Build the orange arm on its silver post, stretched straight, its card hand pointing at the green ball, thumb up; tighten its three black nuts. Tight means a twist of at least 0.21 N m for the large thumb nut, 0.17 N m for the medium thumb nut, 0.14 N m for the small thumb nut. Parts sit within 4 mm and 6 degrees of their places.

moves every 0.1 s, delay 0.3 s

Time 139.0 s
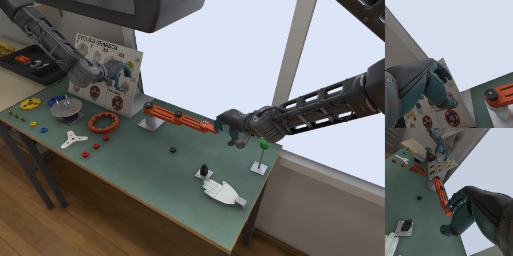C541 R522646405490596526443473578045t515517624i523577625m506576625r490540566e590539333 L427635473515589542472545415052t515486624i524419626m507420625r490460566e357540458

R452526527495469494500e471505608 L481499510503498499500
R453528527496470493500 L490500504
R454529526496472492500
R459528521496476492500
R468525517496481493500 L500500500
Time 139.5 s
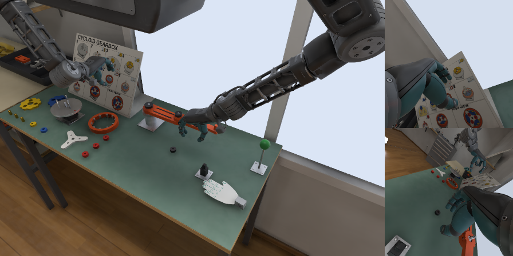C541 R495660419488599511408485536045t515517624i523577625m506576625r490540566e582549377 L411634481515585551477553419052t515486624i524419626m507420625r490460566e353533459

R478521510496488494500e461514515
R487516506497494495500e474513504
R495510502498498497500e486507501
Re495502501
hold
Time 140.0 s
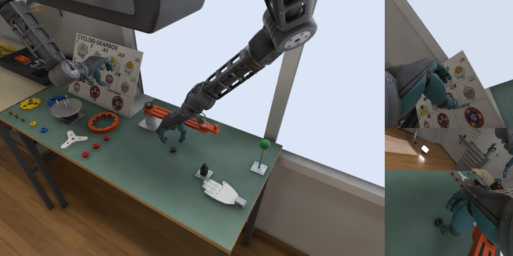C541 R479673428498600501400498503045t515517624i523577625m506576625r490540566e555555403 L411634481515585551477553419052t515486624i524419626m507420625r490460566e353532459

hold
R502505499
R504511497t500505500i500498500m500499500r500500499e498512486
R503516496t500504500i500496500m500496500r500500501e494518480
R501518498t500504500i500495500r500500501e490519480
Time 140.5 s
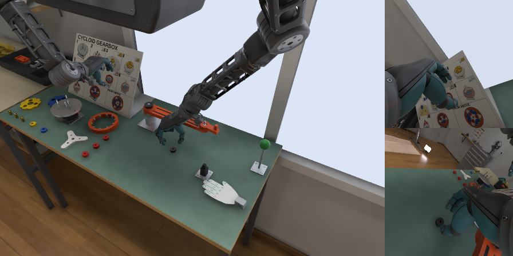C541 R478675428500600500400500502045t515517624i523577625m506576625r490540566e552557403 L411634481515585551477553419052t515486624i524419626m507420625r490460566e353532459

R500516500t500503500i500496500m500496500r500500501e488515486
R500512500t500503500i500499500m500499500r500500499e490510491
R500507501i500497500m500497500
R500504500t500499500i501500500m500501500
Rt500503500i500498500m500498500
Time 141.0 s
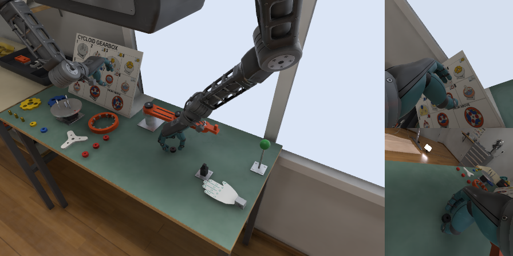C541 R479683427500600500400500503035t515522624i523572625m506572625r490540567e548565395 L411634481515585551477553419052t515486624i524419626m507420625r490460566e353532459

Rt499502500r500500501
Rt500503500i500498500r501500500
Rt500503500i500496500m500497500r500500501
R500501500t500503500i500496500m500496500
Rt500503500i500495500
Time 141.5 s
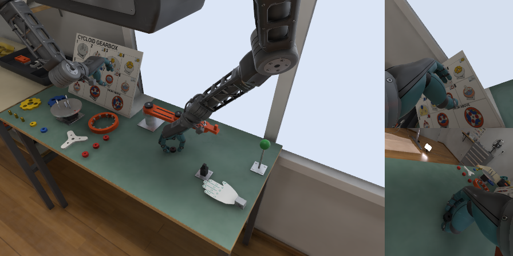C541 R479684427500600500400500503031t515524624i524570625m506570625r490540566e546566394 L411634481515585551477553419052t515486624i524419626m507420625r490460566e353532459

Rt500503500i500495500m500496500
Rt500503500i500495500m500496500
Rt500503500i500495500m500496500
Rt500498500i500495500m500501500
Rt500503499i500499499m500500499r500500499
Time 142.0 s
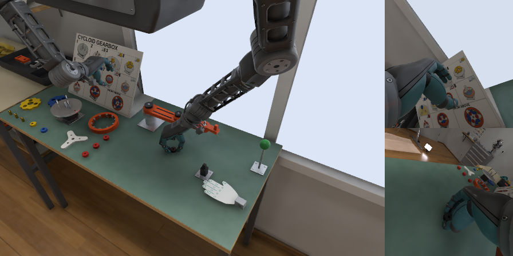C541 R479684427500600500400500503022t515528624i524564625m506566625r490540566e546566393 L411634481515585551477553419052t515486624i524419626m507420625r490460566e353532459

Rt500508498i499498499m500498499r500500498
Rt501510498m500497499r500500497
Rt501506499r500500497
Rt501506499i499497499m500496499r500500497
Rr500500497
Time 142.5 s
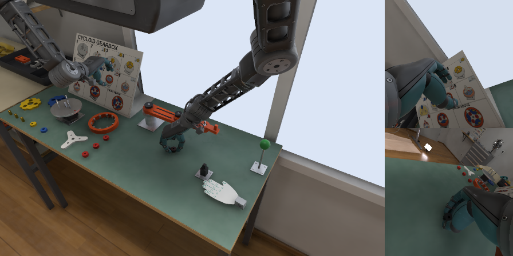C541 R479684427500600500400500503019t515529624i524561625m506564625r490540565e546566393 L411634481515585551477553419052t515486624i524419626m507420625r490460566e353532459

Rt500507499i500495499r500500497
Rt500508498m500496499r500500497
Rr500501497
R500499500t500509498m500495499r500501497
R500493500500499500500e507497501
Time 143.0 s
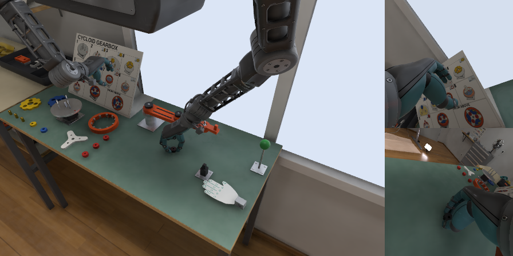C541 R479684427500600500400500503018t516530624i524561625m506564625r490540560e546566393 L411634481515585551477553419052t515486624i524419626m507420625r490460566e353532459

R501485501m500494498r500501498e514493502
R503474501500497500500t501510498i499495499e523488504
R506465502500494500500t501510497r500501499e529484503
R512456503500488500500r500501499e533479504
R520450505499482500500t501511497i499495498e533473508
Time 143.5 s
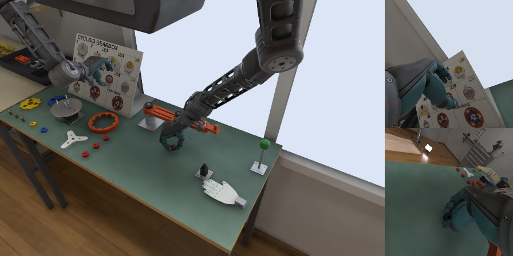C541 R480680427500600500400500501017t515530624i524560625m507564625r490542557e549565394 L411634481515585551477553419052t515486624i524419626m507420625r490460566e353532459

R526451508499476500500m499494498
R529457509499472500500
R530466508500469500500
R531474507499469500500
R531481508499469500500
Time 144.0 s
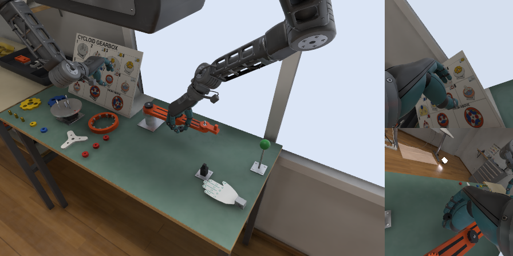C541 R489657430500600501404500471017t516530624i524560625m506564625r490543556e565553398 L411634481515585551477553419052t515486624i524419626m507420625r490460566e353532459

R530487508499470500500
R526495507499474500500
R521503505499479500500
R514510503500486500500
R509513502500491500500
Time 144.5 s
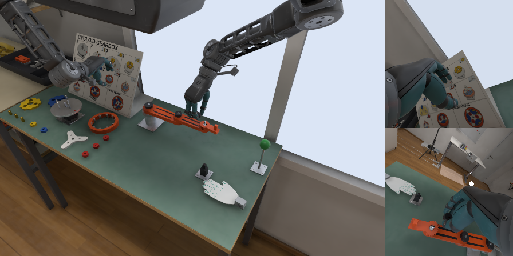C541 R505645434500600501433501426017t516530624i524560625m506563625r490543555e568543404 L411634481515585551477553419052t515486624i524419626m507420625r490460566e353532459

hold
R500503500
hold
hold
R501501500
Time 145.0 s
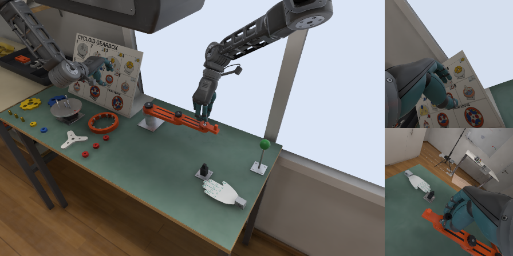C541 R510649435499600500448500414017t516530624i524560625m506563625r490543555e564544407 L411634481515585551477553419052t515486624i524419626m507420625r490460566e353532459

R502502500
R502503500
R500503500
R499504500t500511497m500493497
R500505500
R500505500
R500504500
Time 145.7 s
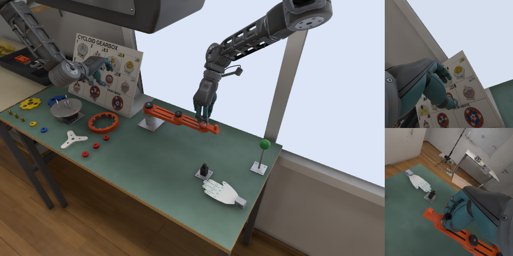C541 R511650435500600500448500415017t516530624i524560625m506563625r490543555e564545407 L411634481515585551477553419052t515486624i524419626m507420625r490460566e353532459

hold
R500501500
hold
hold
hold
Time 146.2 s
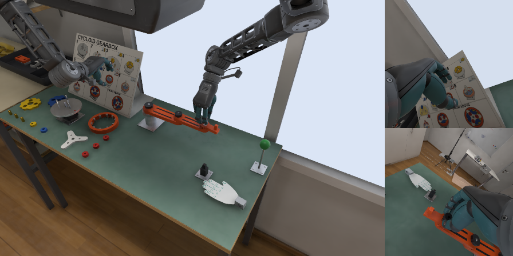C541 R511652435500600500448500415017t516530624i524560625m506563625r490543555e562546407 L411634481515585551477553419052t515486624i524419626m507420625r490460566e353532459

R500503500t500513496m500493497
R500506500t501516495i498494498m500491496
R499505500t501517495i498493498e495499505
Rm500490496e496493509
Rt500516495m500491496e497490510
R500501500t500514496i499494498m499492497
R500502500500501499500t500513496i499495498e497495506
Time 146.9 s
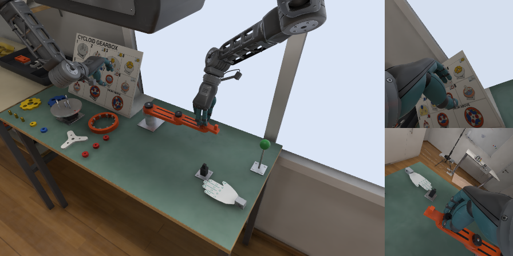C541 R510654435500600500448500415016t516530624i523560625m506563625r490543555e561547407 L411634481515585551477553419052t515486624i524419626m507420625r490460566e353532459

R500502499500516499500t500512497m499493497e508497498
R500501500500537500500t500511497
R500500500500550501500t500512497
R499500500500554500500t500513497
R499500500500555500500t501514496m500492497
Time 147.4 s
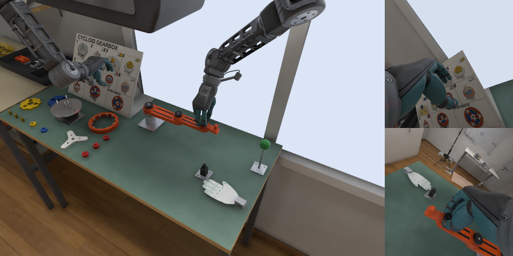C541 R510655435501600500441501419017t516530624i523560625m506563625r490543555e561543410 L411634481515585551477553419052t515486624i524419626m507420625r490460566e353532459

R499500500500555501500
R500500500501544501500t501513496i500496499m500493497
R500499500501528501500
R500500500500519500500
R500500500500516500500t501511497
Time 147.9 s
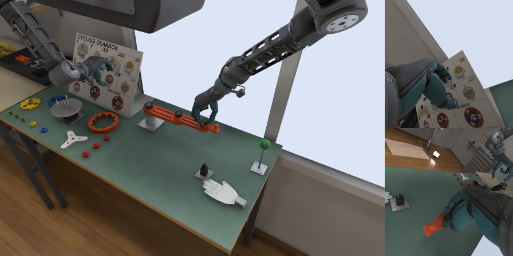C541 R510655435501600499400501501017t515530624i523560625m506563625r490543555e577542396 L411634481515585551477553419052t515486624i524419626m507420625r490460566e353532459

R499500500500516500500
R499499500500516500500e489482526
R500499501500518500500e494490514
R500500500500526500500e500499501
R500501500500535500500e504509490
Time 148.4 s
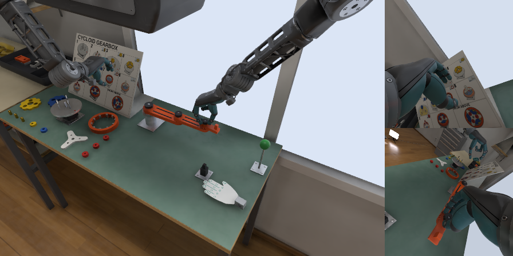C541 R510655435500600499409500540017t515530624i524560625m506563625r490543555e578534401 L411634481515585551477553419052t515486624i524419626m507420625r490460566e353532459

R500501500500543499500t502512497e508522473
R500500500500549499500e509539453
R501500498500544499500t501507499i499498500m500496499e505542448
R502501498500527500500t500501500i500499500m500499500e501529463
R503500500500512500500t499498500i500501500m500502500
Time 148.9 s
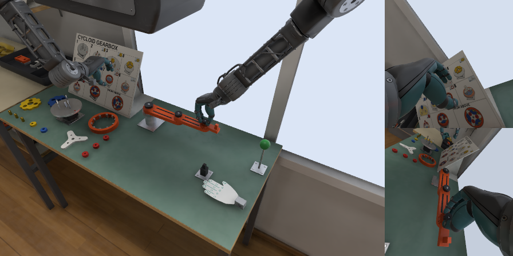C541 R509655436499600500442500582017t515530624i524560625m506563624r490543555e578536400 L411634481515585551477553419052t515486624i524419626m507420625r490460566e353532459

Rt499495499i500503499m500503499
Ri500503499m500503499
Rt500497500
Ri499501500m500501500
hold
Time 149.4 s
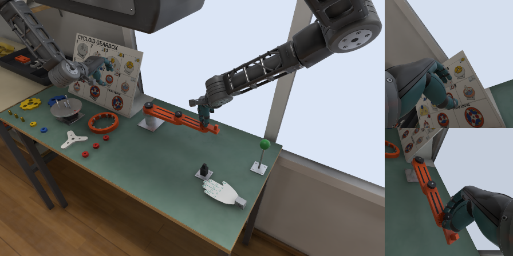C541 R509655435499600499482501598021t515528624i525563626m506566625r490543555e579548385 L411634481515585551477553419052t515486624i524419626m507420625r490460566e353532459

R500500501500490500500e503500494
R500500501500469500500e508492496
R499500501500453500500m500498500
R499499502501446501500
R499498502500445501500i500503500r500499503
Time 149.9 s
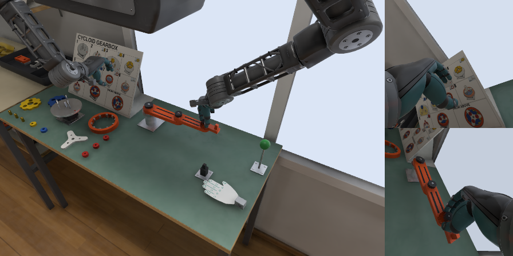C541 R510655435500600499477501597027t515525624i524565625m506569625r490543555e580548384 L411634481515585551477553419052t515486624i524419626m507420625r490460566e353532459

R501499500500445501500m500500501r500498506
R501499501500445500500r500498508e475479545
R500500499499444500500m500501500r500498506e474492533
R500500499499444499500r500499504e476505520
R501500500499445499500e478515510
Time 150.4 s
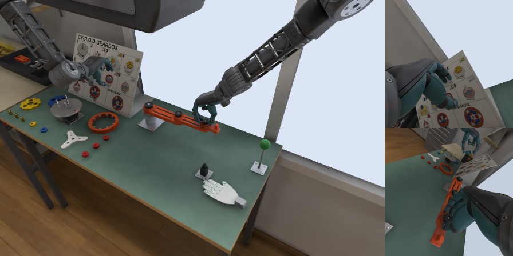C541 R509655436500600501409500541027t515525624i524567625m506567625r490542558e578534402 L411634481515585551477553419052t515486624i524419626m507420625r490460566e353532459

R501500499499445499500e476522505
R501501500499445499500e473525504
R500501500499454499500i500495500m500496500r500500501e475522503
R500500500500472499500e484514501
R500500500500498499500i500495500m500496500r500500501
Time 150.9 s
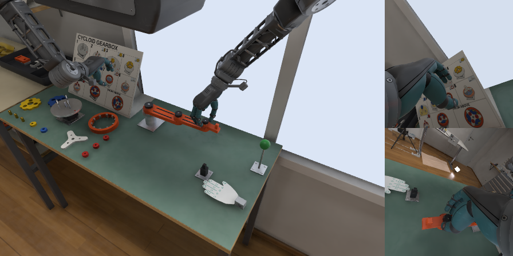C541 R510655435500600501416500446029t516524624i524568625m506568625r490540565e566537411 L411634481515585551477553419052t515486624i524419626m507420625r490460566e353532459

R500500500500527499500t500502500i500499500m500501500
R500500499500547499500t500508498i500498499m500498499r500500499
R500500500500554500500t500505500i500499500m500498500r500500501
R499500500500555501500t500504500
R499499500500555501500t501502500m500499500r500500501
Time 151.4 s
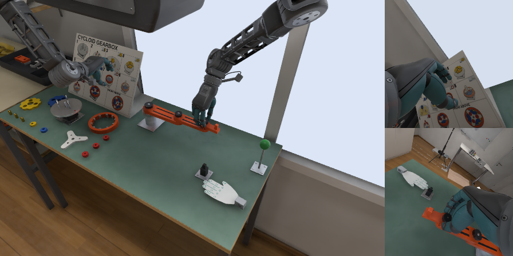C541 R510655435500600500433500426024t515525624i524563625m506564625r490540566e563544409 L411634481515585551477553419052t515486624i524419626m507420625r490460566e353532459

R499499500500548501500t502509498i499495499m500497499r500500497
R499499500501533501500t503515495i499492497m499494497
R499499501501521501500t503515495
R499500501500516500500t503516495i498491497m500492497r500500497
R498500500500515500500
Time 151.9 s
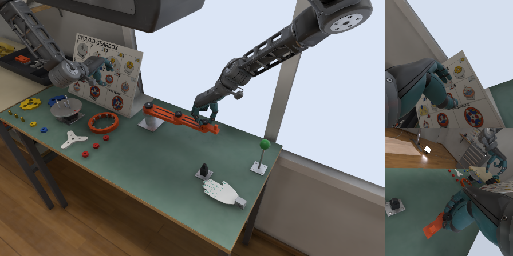C541 R510655435501600499400501503020t514529624i524563626m506564625r490540566e578541395 L411634481515585551477553419052t515486624i524419626m507420625r490460566e353532459

R498499500500514500500m500493498r500500497
R499499500500515501500r500500497e491484522
R500499502500517500500e496494509
R499500501500526500500r500501497e501502498
R500500500500535499500e504510489
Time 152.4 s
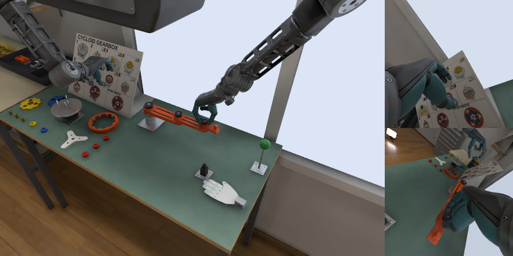C541 R510655435500600499409500542017t515530624i523562625m507562624r490540561e577533403 L411634481515585551477553419052t515486624i524419626m507420625r490460566e353532459

R499501499500542499500e508522474
R498500500500548500500t502516495r500501499e509539453
R499500499500544500500t501509498i500495499m500497499e505543447
R500500498500527500500t500501500i501500500m500499500r500500501e501530463
R501500500501501499500t500498500i500502500m500502500r500499501e503512479
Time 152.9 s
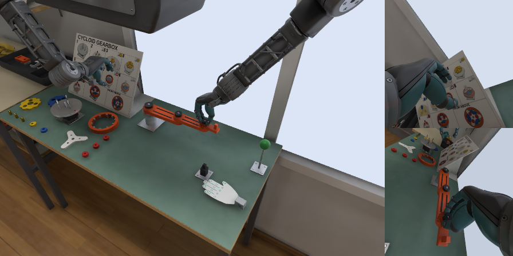C541 R510655436500600500443500582017t515530624i523561625m506562625r490541557e578536400 L411634481515585551477553419052t515486624i524419626m507420625r490460566e353532459

R501500502501472500500t501496500i499504500m500504500e508493496
R501500501500453500500
R501500501500446500500t500498500
R500499501500445501500i500503500m500502500r500500503
R500500500500445501500r500499505
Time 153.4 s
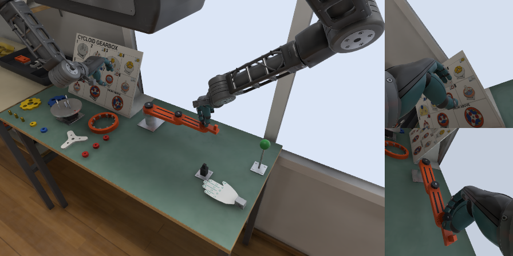C541 R509655435500600499464501593022t515527624i524564625m506564625r490541558e581546385 L411634481515585551477553419052t515486624i524419626m507420625r490460566e353532459

R501500500500445500500m500502500r500499506e476481541
R501500500499444500500r500500505e476494529
R501500498498444500500e478507516
R502500498499445499500e479517508
R502501499500445499500r500500501e477522505
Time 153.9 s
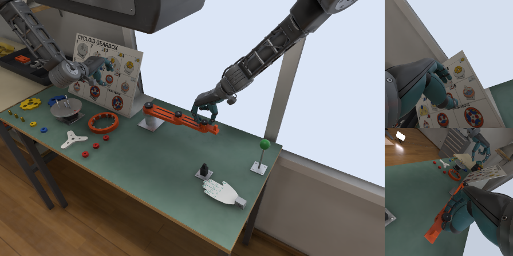C541 R509655436500600501403499522028t515525624i523568625m506568625r490540562e575533406 L411634481515585551477553419052t515486624i524419626m507420625r490460566e353532459

R502501500500445499500e473525504
R501500500499454499500t500504500i501495500m500495500e475522502
R501500500499473498500
R501501500500498498500t500504500e500507495
R501500500500527499500t500503500i500497500m500497500
